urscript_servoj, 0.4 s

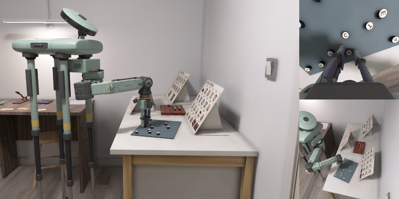R joints 76 94 -83 127 97 -93 74, 596 -78 33, 0 0 -100, -37 -93 0, 25. Torso joints 610. Base. Camera 1022 -1515 462, -26 95 -19, 96 27 1
servoj([1.3250, 1.6363, -1.4557, 2.2234, 1.6970, -1.6234, 1.2871])
rq_move(203)
set_torso([0.610])
set_base([0.000, 0.000, 0.0000])

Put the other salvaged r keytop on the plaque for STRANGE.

servoj([1.3219, 1.6337, -1.4665, 2.2262, 1.6835, -1.6213, 1.2912])
rq_move(229)
